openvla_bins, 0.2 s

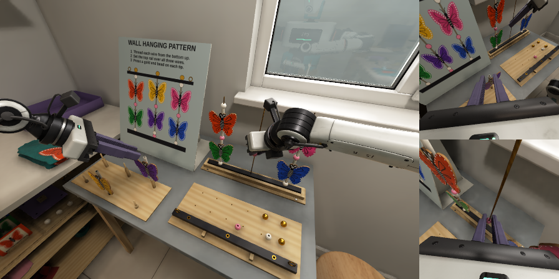R 157 41 593, -6 26 96, 100 -6 8, 15. L -228 40 513, 58 32 75, 57 50 -66, 23. Base. Camera 1254, 0 -80 -60

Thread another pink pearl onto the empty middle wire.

129 154 148 128 128 128 1 128 128 128 128 128 128 46 128 128 128
